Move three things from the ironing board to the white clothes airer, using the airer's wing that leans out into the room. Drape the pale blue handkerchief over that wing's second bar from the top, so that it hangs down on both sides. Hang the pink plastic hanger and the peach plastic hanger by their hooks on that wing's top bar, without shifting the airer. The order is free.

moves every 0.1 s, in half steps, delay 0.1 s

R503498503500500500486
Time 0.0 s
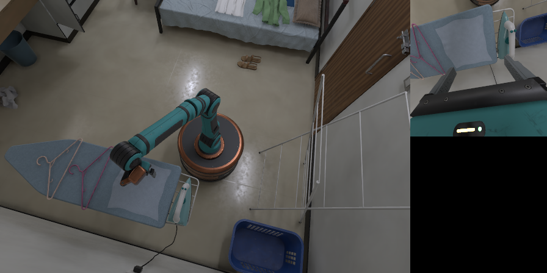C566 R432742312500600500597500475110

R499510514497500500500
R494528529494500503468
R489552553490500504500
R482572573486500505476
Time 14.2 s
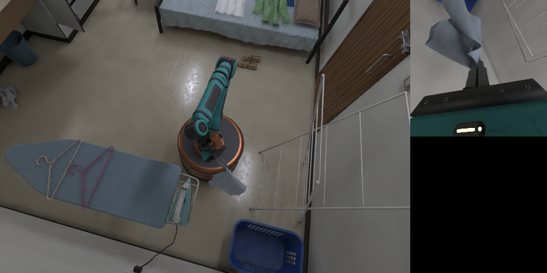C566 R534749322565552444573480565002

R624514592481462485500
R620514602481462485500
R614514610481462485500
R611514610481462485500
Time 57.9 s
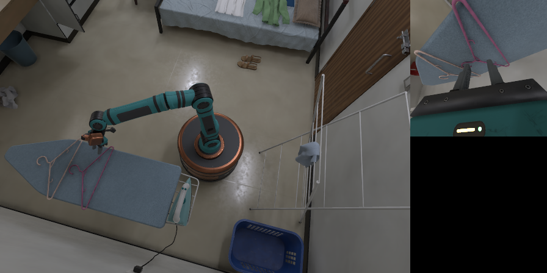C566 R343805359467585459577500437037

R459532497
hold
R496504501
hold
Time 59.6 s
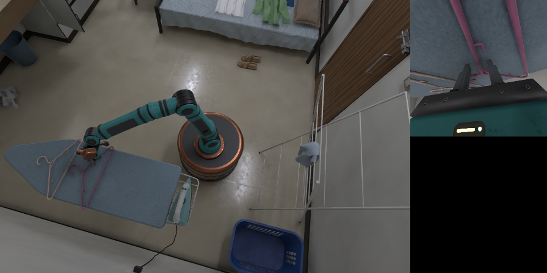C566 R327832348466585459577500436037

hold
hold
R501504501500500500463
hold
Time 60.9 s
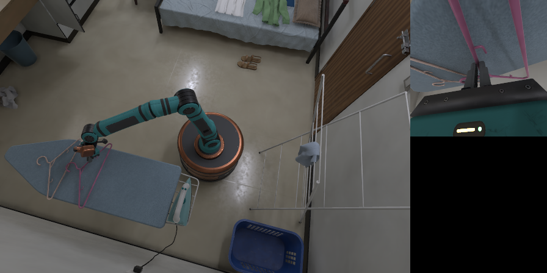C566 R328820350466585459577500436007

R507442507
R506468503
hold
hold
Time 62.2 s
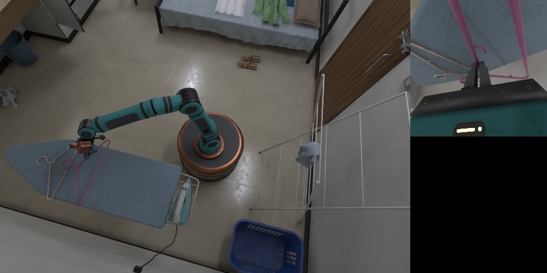C566 R329810350466585459577500436007

R611428488
R622422489501496504500
R628418486501492507500
R631420484502486511500
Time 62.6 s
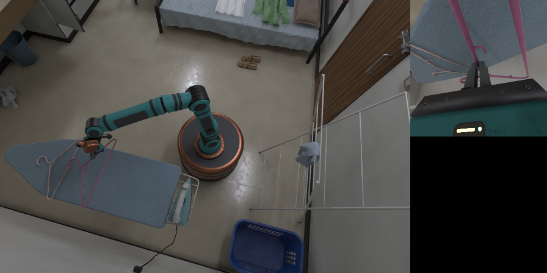C566 R347799348465584459578501437007

R632422485504484513500
R637428484502482514500
R640432484502482517500
R641440483502482517500
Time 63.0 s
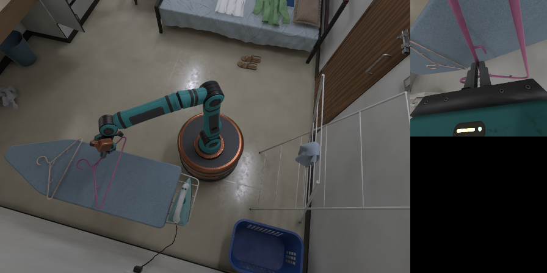C566 R368787345463582457582508444007

R641444483502482517500
R642450481501480518500
R645454481501478518500
R648456482499478520500
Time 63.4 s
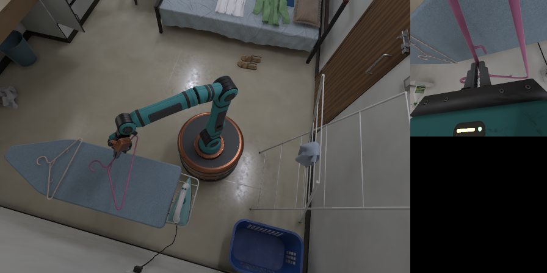C566 R389779342459579454586518452007

R648460482499478520500
R648464482499478520500
R648466482498476521500
R650468480498476521500
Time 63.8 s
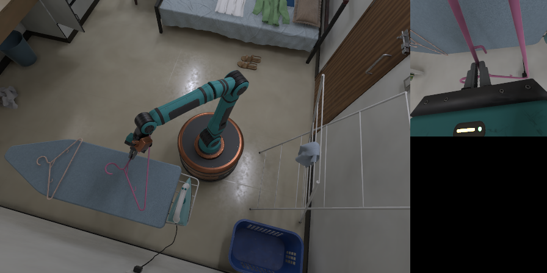C566 R410774339456575450588526461007

R650470480496476522500
R650470480495476521500
R648472479495474521500
R647472480495474521500
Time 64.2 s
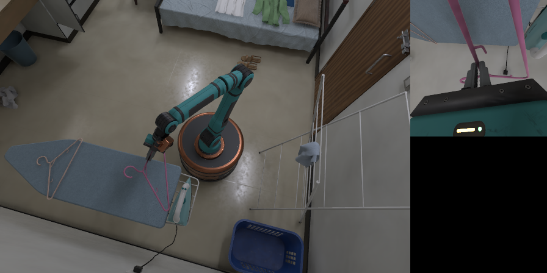C566 R436769335453568443588539474007

R644472480493474522500
R640472481492476521500
R634474481492476518500
R627474482491476517500
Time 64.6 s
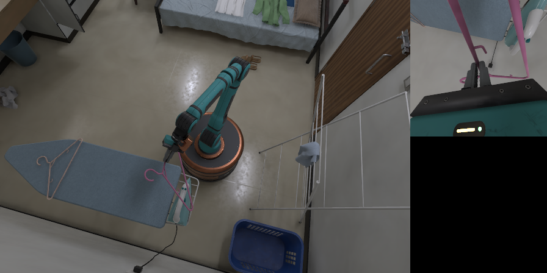C566 R459764332453560435586549484007

R620478480492476515500
R616478481492478515500
R613478481492480515500
R611478483492480515500
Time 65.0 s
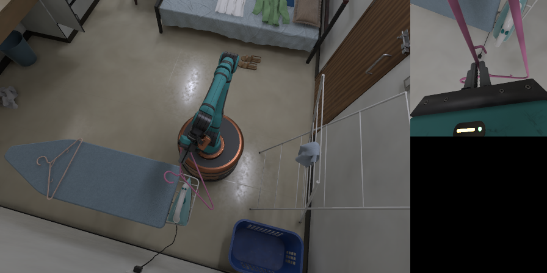C566 R475761329456554428583555491007

R610478481492480515500
R610480481491480514500
R610480481489480515500
R611478483489480515500
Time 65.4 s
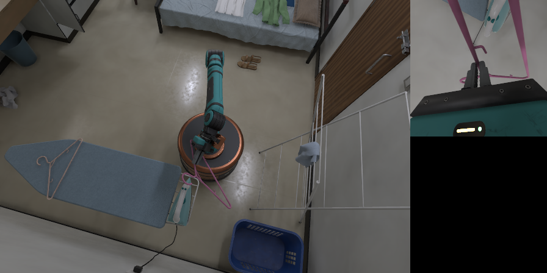C566 R493758327459547422578562497007

R614478483489480515500
R615478484488478514500
R618478487488478514500
R621478493488478514500
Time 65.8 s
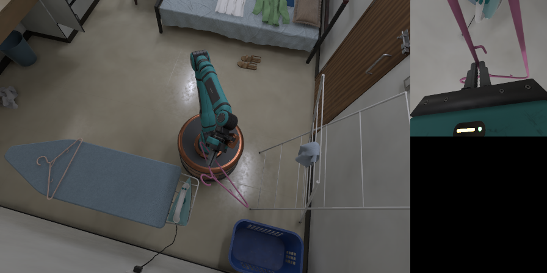C566 R510755324464539415573569501007

R625478497488478514500
R626478505488478514500
R625478513487478515500
R625478524485478513500
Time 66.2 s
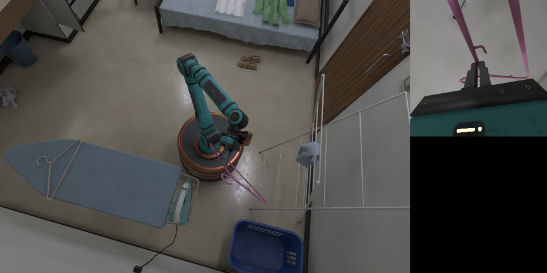C566 R529752324472531409567574504007

R623480534485478513500
R621482544485480513500
R618484555485480513500
R612484563484480512500
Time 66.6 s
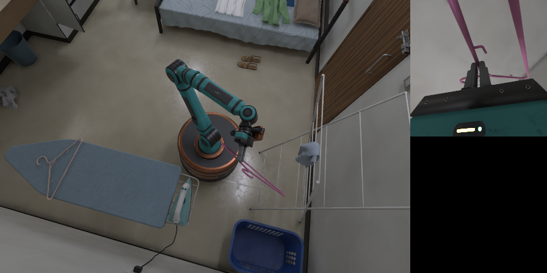C566 R548749329480522404561579506007

R604486573485480511500
R595488581484480509500
R589488589484480509500
R579490596484480509500
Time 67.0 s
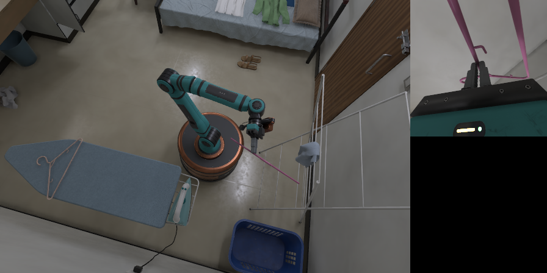C566 R564747339490513401555583505007

R572492600484482509500
R567494604485482508500
R564494606485482508500
R563494611485482508500
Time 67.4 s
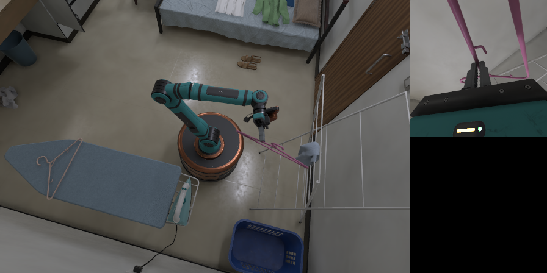C566 R575745354500504400550586504007

R563496613485484508500
R565496616483484508500
R571496622483484508500
R576496628481482506500
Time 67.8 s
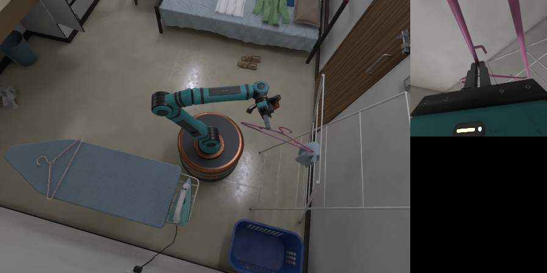C566 R586745374511496401546589501007

R583496633483482505500
R589496633483482505500
R597496628483482505500
R605498621483484505500
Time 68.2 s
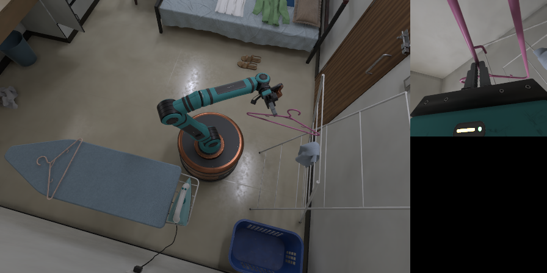C566 R598744394521487403544590498007

R611500604484486503500
R615500588487488504500
R614500554491490502500
R609502522
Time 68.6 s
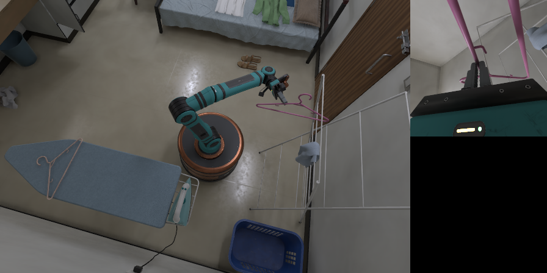C566 R615744410529480406542591494007

R602508499
R595516489
R578528488
R559542490
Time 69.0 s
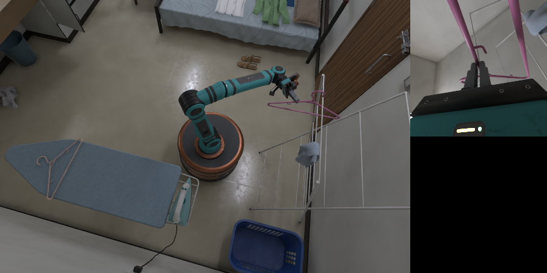C566 R630745411531479407542591493007

R537550493
R521552497
R508548500
R501544501
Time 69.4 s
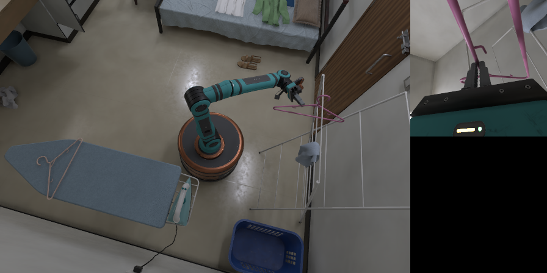C566 R638754409531479407541591493007

R499534501
hold
hold
hold
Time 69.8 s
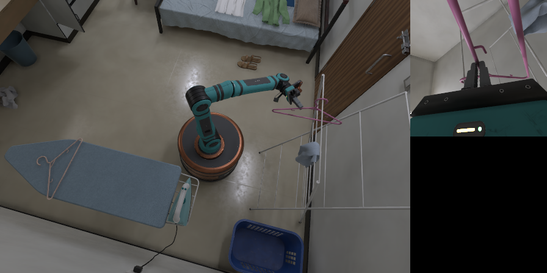C566 R638759409531479407542591493007

hold
R499500501500500500531
hold
hold
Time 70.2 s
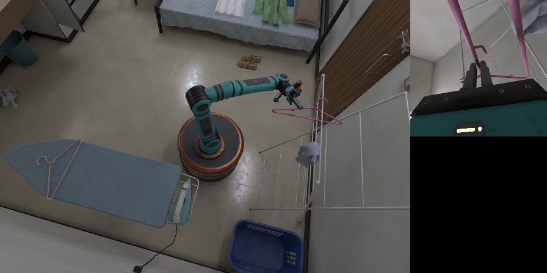C566 R638759409531479407542590493021

hold
R495496510
R486494535
R467486559
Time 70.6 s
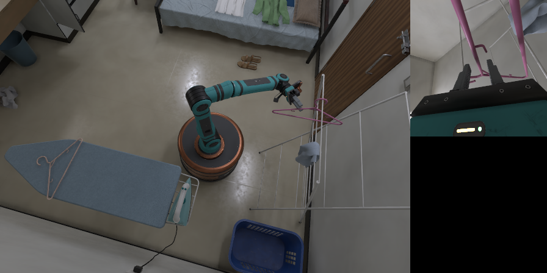C566 R638759409531479407542591493038

R440474576500498500500
R411460578504494499500
R389448566513484499500
R377444547521476497500
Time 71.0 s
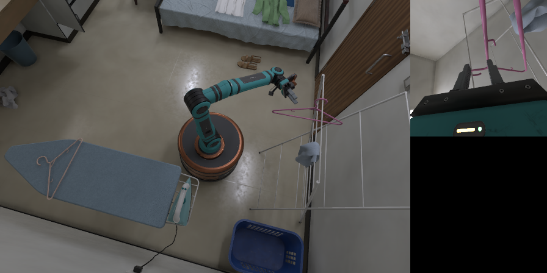C566 R629755421533480408542591495038

R372444514527474497500
R375450478530476497500
R386458437530488500500
R398466406528500501500
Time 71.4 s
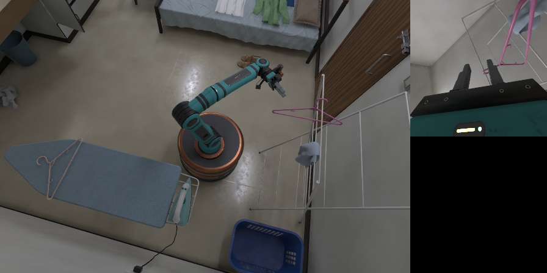C566 R608746421545494411542589516038

R413476384527512506500
R425484373525522507500
R435490370524530508500
R442492371522536510500
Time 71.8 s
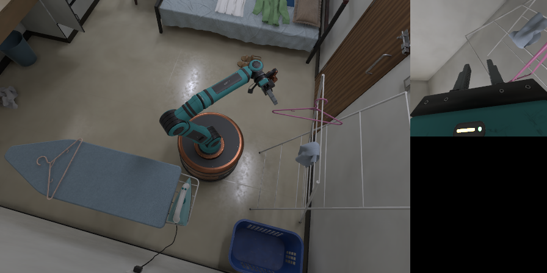C566 R595743402537508408542587525038

R451496377521538511500
R455496382519540512500
R457498388518540511500
R457500390518542511500
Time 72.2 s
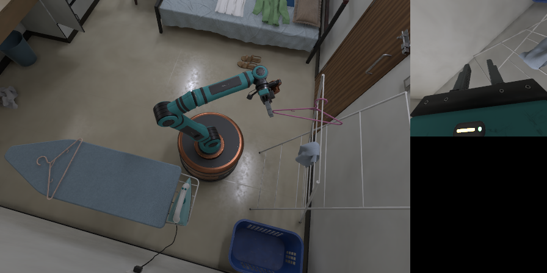C566 R587743382517520404542587526038

R454500393519540509500
R451502396519540509500
R447500397520538507500
R440502401520538504500
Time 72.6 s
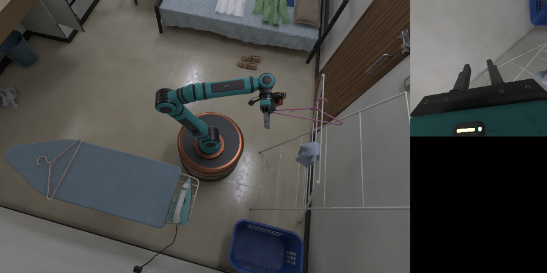C566 R579743366494531405543586526038

R432502405521538502500
R424504410520536501500
R416504417521536500500
R409506423520534498500
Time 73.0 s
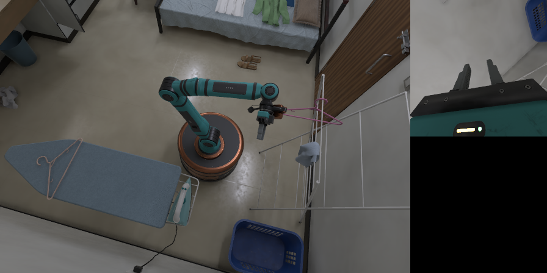C566 R567744351476542412548584527038

R400506432520534495500
R394508440519532494500
R389510449519532494500
R384510459517530492500
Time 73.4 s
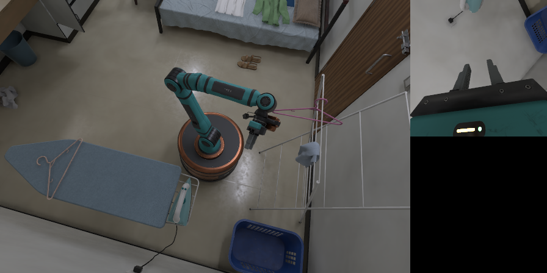C566 R553745341464551422554580527038

R383510469516530491500
R379510477515528489500
R379512486513528488500
R380512493512528486500
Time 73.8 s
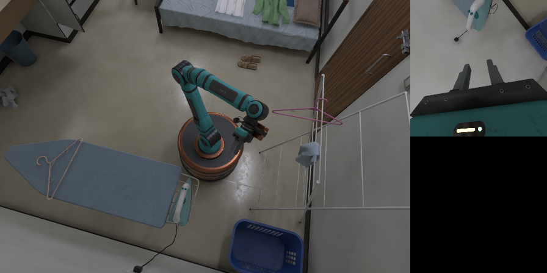C566 R534747336456560433562574525038

R383512499511530485500
R384510503509530486500
R384510506509530486500
R385512507508530488500
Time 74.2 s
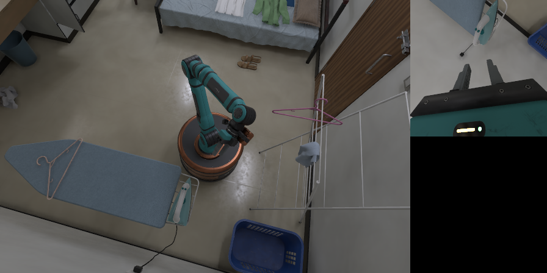C566 R513749336451568445573566518038

R386512509506530486500
R386514509506530486500
R388514510506532486500
R388514510505532487500
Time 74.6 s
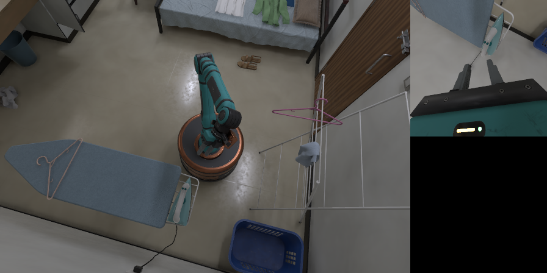C566 R497751337449573455579560510038

R389516512503530486500
R388516513502530487500
R386518514501530486500
R385518516501530486500
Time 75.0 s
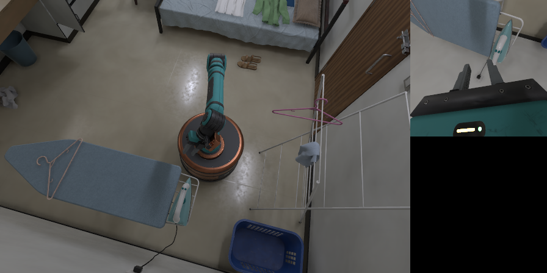C566 R478754339449579465585553496038

R383518517501528486500
R382520518499528484500
R377520520498528486500
R373524521497528484500
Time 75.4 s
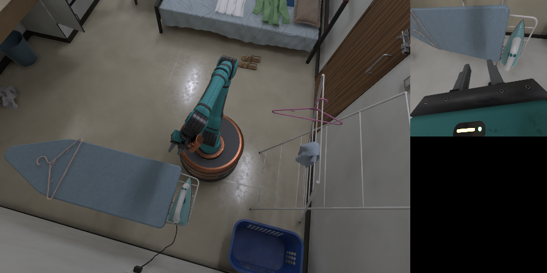C566 R460757342452583472588545483038

R370526524497526484500
R364528526494526484500
R360530530494526484500
R355530534491526484500
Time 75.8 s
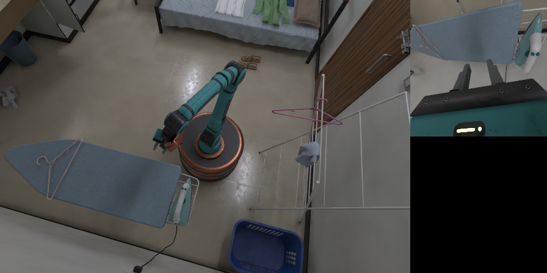C566 R442761345456586476588537471038

R354532536489524485500
R354534536489522485500
R355534537488520487500
R354534538486518488500
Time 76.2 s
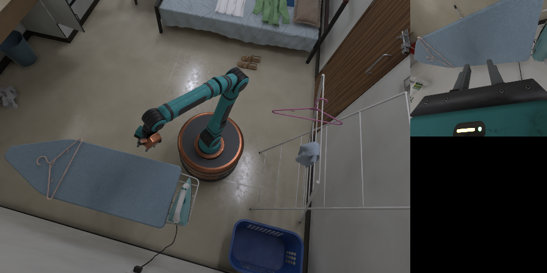C566 R420766350461589476587527458038

R354534538485516489500
R354534538485516489500
R355534537486514491500
R355532537485514492500
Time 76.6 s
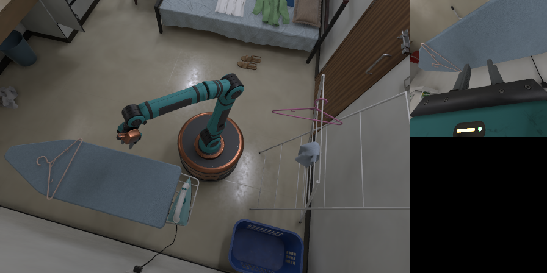C566 R397771356465589472584517449038

R358532537485512495500
R358532537485510495500
R358532537485510498500
R358530537485510498500
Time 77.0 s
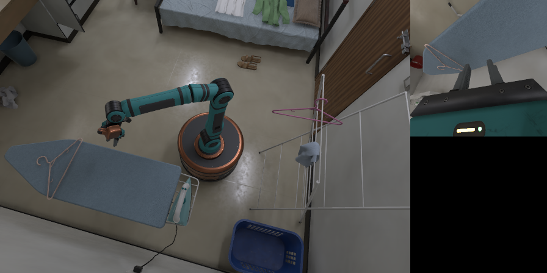C566 R374776361466588467581509443038

R360530536485510498500
R360530536486508499500
R358532534484508501500
R358534531487506501500
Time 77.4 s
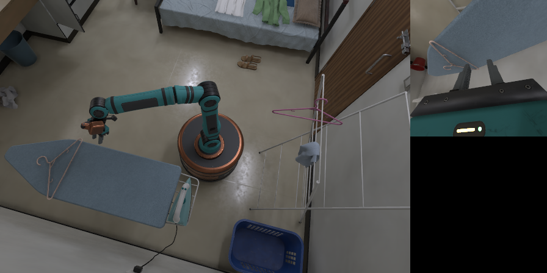C566 R351782367466586461579503438038

R360536530490504501500
R360538530494502503500
R360540527497502503500
R361544526
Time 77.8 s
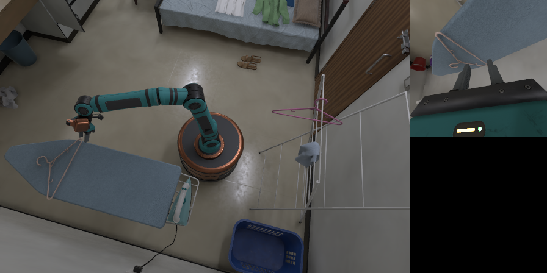C566 R326789372465583457577500437038

R362550520
R365558515
R368564506
R376570497
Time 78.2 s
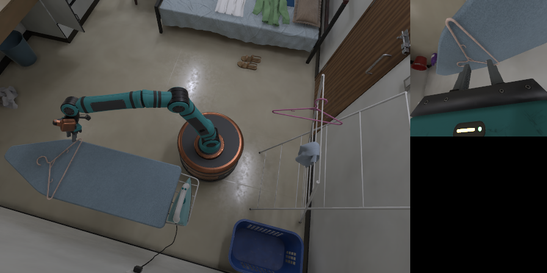C566 R306796375465583457577500436038

R382574489
R400568488
R420556489
R448534493
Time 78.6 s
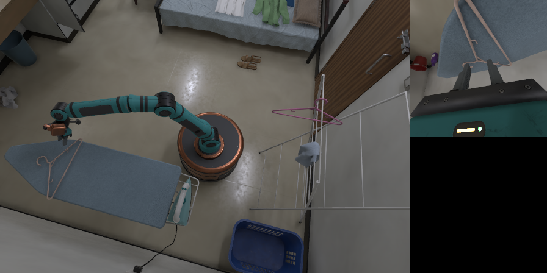C566 R286809373465583457577500436038

hold
R492502500
hold
hold
R492516488
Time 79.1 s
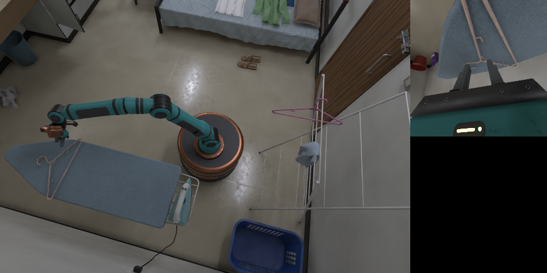C566 R283811373464583457577500436038

R481536476
R469560460
R461574451
R465570456
